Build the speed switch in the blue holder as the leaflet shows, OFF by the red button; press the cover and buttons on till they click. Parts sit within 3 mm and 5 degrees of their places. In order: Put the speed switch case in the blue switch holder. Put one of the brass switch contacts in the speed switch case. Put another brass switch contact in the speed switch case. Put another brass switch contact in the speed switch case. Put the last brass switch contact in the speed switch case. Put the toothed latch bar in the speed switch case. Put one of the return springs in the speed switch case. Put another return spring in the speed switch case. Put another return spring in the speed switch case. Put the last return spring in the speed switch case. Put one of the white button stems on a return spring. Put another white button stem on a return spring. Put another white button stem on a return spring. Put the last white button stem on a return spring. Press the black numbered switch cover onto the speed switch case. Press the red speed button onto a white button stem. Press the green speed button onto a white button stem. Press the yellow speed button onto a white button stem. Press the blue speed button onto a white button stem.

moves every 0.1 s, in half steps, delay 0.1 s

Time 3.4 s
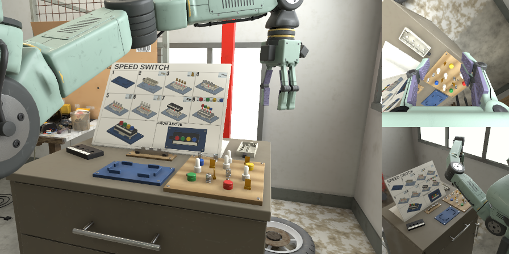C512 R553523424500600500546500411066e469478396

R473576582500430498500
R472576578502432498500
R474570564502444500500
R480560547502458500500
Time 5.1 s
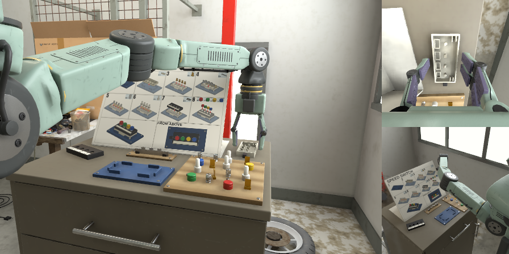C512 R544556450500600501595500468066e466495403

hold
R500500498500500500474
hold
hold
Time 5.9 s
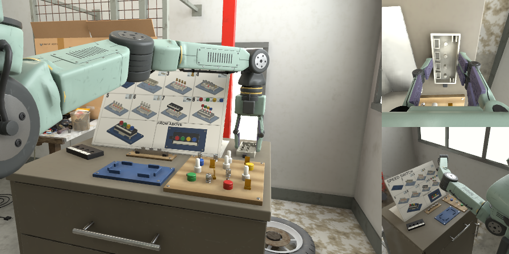C512 R544557450500600501595500468051e466495403

hold
hold
hold
R500490498500502500500
R501478494500504500500
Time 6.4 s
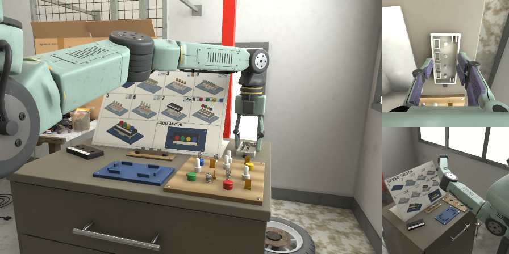C512 R544557450500600501595500468051e466495403

R503458474500510500500
R504446452500518500500
R502448423498528500500
R503458398496536499500
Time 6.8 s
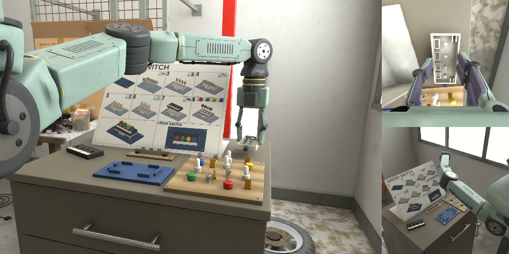C512 R545549444501600501592500461051e464490402

R495476387496540499500e454480503
R486492383496544499500e451496508
R469498385496544499500e445498509
R451500392496544499500e438518514
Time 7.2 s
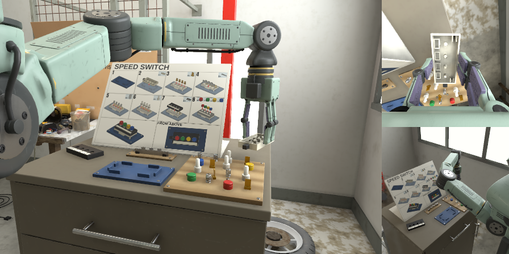C512 R543543420502600500576499435051e453484403

R427500409494544501500e426524513
R408502432494546501500e411518508
R392502457496544501500e398516501
R383502476496544501500
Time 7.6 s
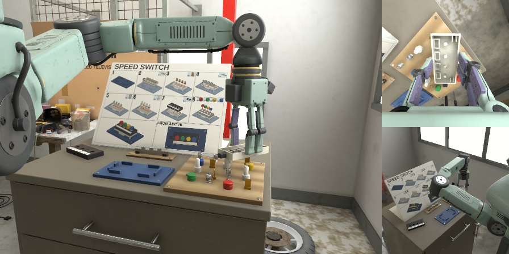C512 R528543400502600498549497413051e436487405

R378502495494546501500
R378500507493546503500e387510472
R378500516495544503500
R376500519498544502500
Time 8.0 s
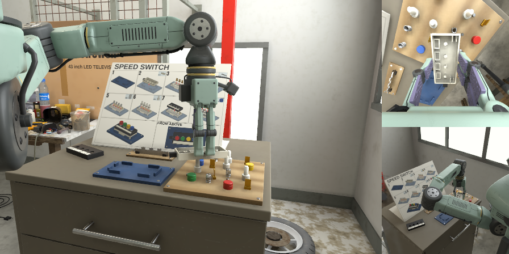C512 R506543398502600495522495403051e412490401

R379504520496544501500
R390510520495542503500e414516452
R408522518497534504500e431498451
R432532512500524502500
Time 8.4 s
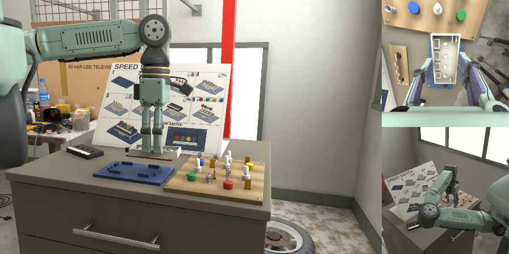C512 R477544402499600493485493401051e389496392

R462530506500514502500
R483522503498506502500
R493512503500502502500
R500502502
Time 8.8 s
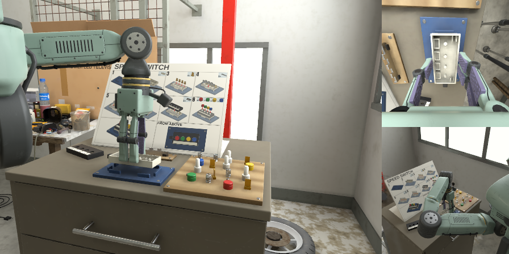C512 R467550404497600492473492404051e381498387

hold
hold
hold
R500504500
R500508500
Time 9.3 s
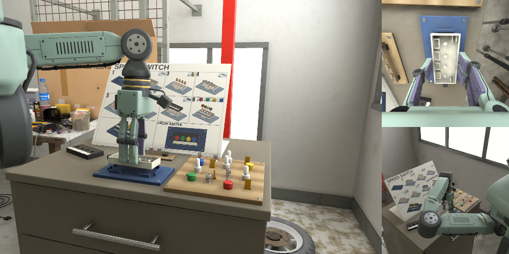C512 R467550404496600493473492404051e382498387

R500508500
R500508500
R502506500
R504504501
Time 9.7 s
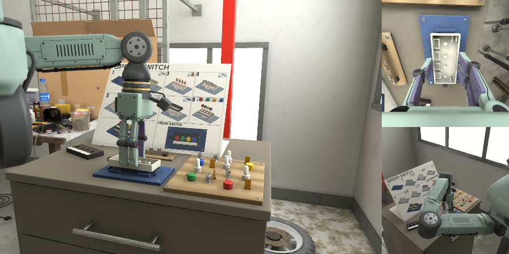C512 R467552404496600493473492404051e381499387

R504504501
R502504502500500498500
R500506500505500497500
R500508498509500494500
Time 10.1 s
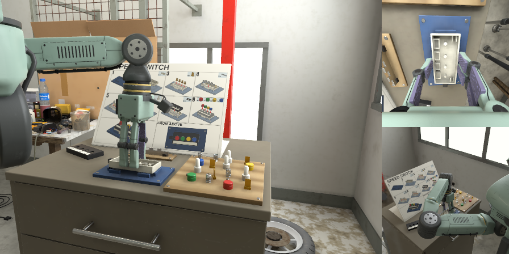C512 R467553404497600492473492404051e382499387

R498510498509500494500
R498510498508500493500
R500506500505500497500
hold
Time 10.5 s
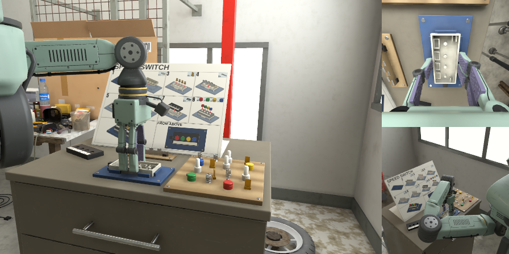C512 R467555403501600499473499404051e378501384

hold
R500502500
R500502500500500500515
hold
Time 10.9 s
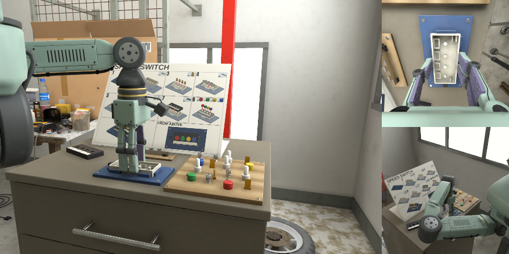C512 R467555403501600500473500404051e378501384

hold
hold
hold
hold
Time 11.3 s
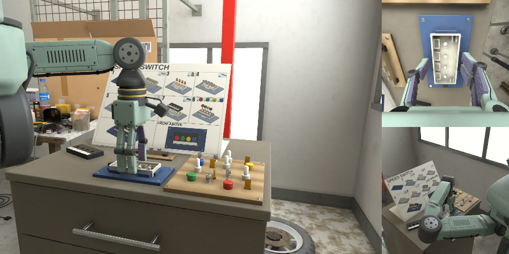C512 R467555403501600500473500404066e378501384

R500492500
R500480500
R505464497
R516454493500500500460
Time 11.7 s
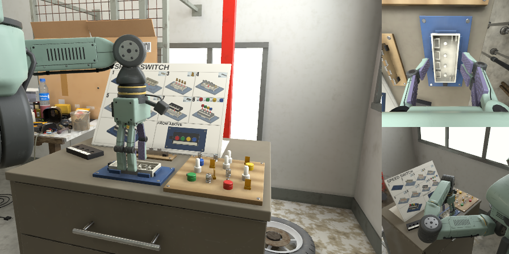C512 R467553403501600500473500404066e378500384

R537460487500500500460
R557474479500500500460
R582488468500502500460
R600496462500502500460
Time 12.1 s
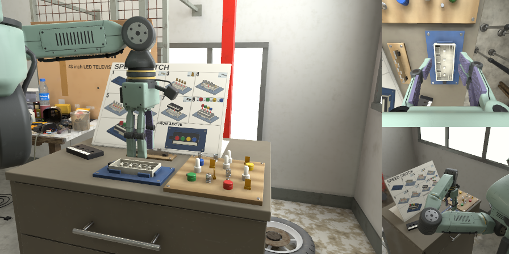C512 R474545400501600500472500404053e385494388

R611500458
R611500460500500500500
R611500458
R611500458500502500500
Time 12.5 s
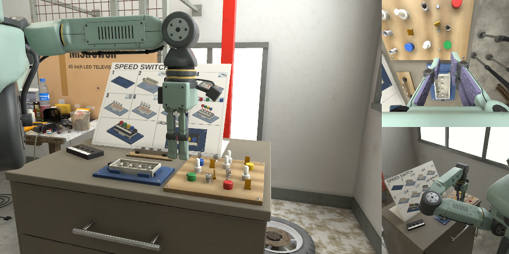C512 R497544392500600500472500404017e407488399

R606500461
R602502460
R578504469
R558508477
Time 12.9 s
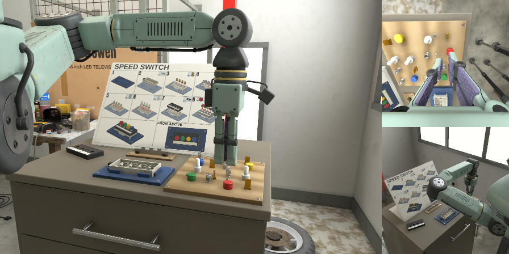C512 R521545382499600500471500404013e433485404

R533514488
R515516495500502498500
R504510501
hold
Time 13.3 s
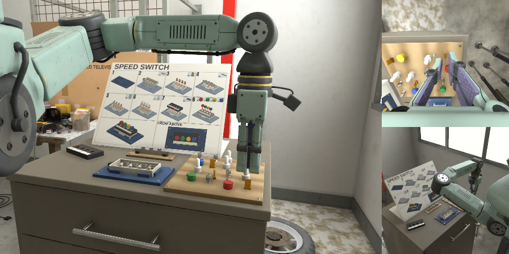C512 R529547379500600500471500404013e443485404

hold
hold
R500514500
R498528500500502500500
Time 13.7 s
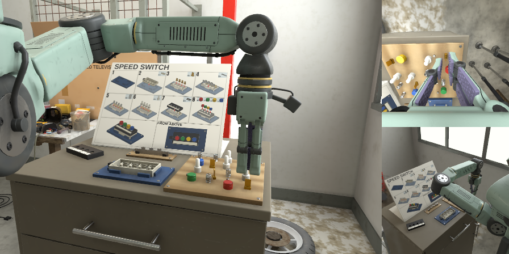C512 R529547379500600500470500405013e442485404

R500528500
R500520500
R500512500
hold
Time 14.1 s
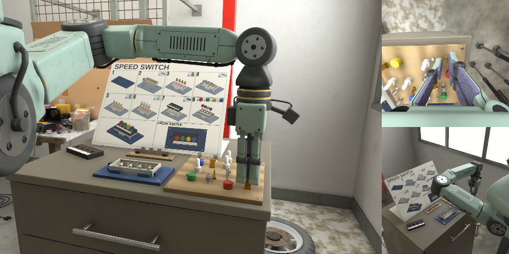C512 R529553379500600500469500405013e443488405

hold
R500500500500500500487
hold
hold
hold
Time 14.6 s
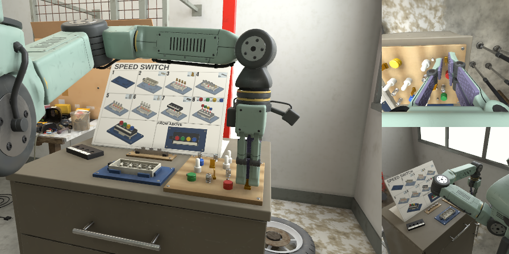C512 R529553379500600500469500405010e443488405

hold
hold
hold
hold
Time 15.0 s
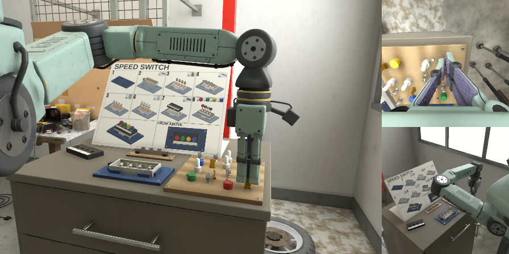C512 R529553379500600500469500405001e443488405

hold
hold
R498492500
R494480501
R478468508502500500500
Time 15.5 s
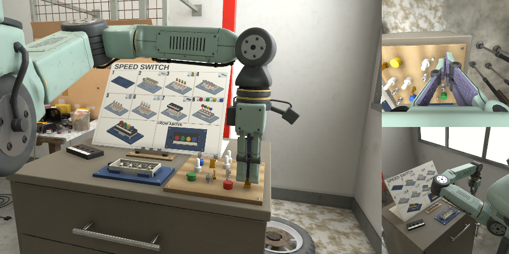C512 R529552379500600500469500405001e443488405

R458462518506500501500
R431468529508500502500
R411482537507498504500
R397494544509498504500
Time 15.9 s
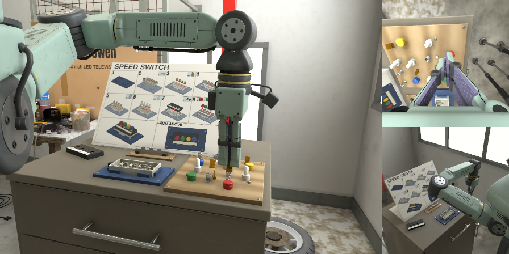C512 R517545384500600505469505405001e433484403

R393500545511498504500
R388500546511498504500
R390500547511498504500
R391502545511498506500
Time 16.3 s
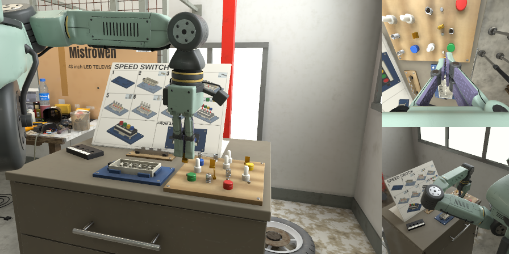C512 R494545394498599513470512405001e408483398

R393500543511498506500e402520451
R395500544509498504500e405522444
R399502542509498504500
R417512534509498504500
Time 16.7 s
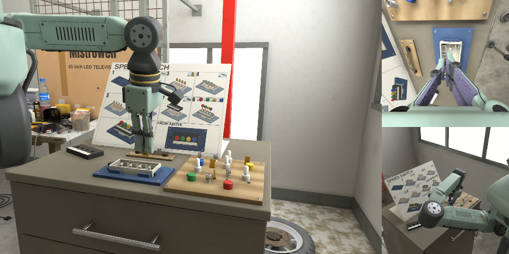C512 R470545404495598520471518406001e386487386

R440520524507498504500
R469522514
R489518506
R496510501
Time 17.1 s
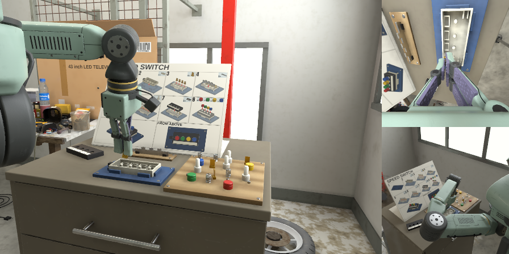C512 R460549408493597524472522406001e375490377

hold
R500500500
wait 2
R500504500
R500510502
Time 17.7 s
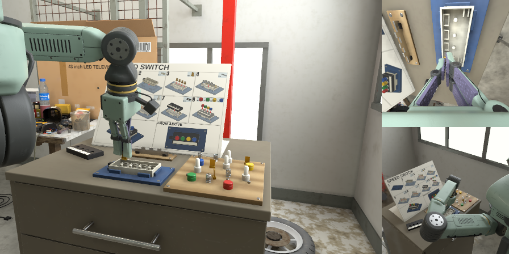C512 R459550408493597524472522406001e374491377

R502510502
R502506500
R503504496
R503506495
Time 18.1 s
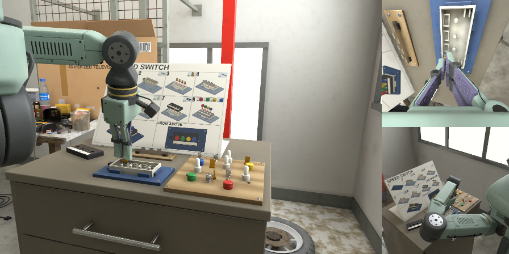C512 R459551409493597524472522406001e375491378

R500506498494500499500
R500504502487500495500
R499504506479500494500
R499504506475500493500
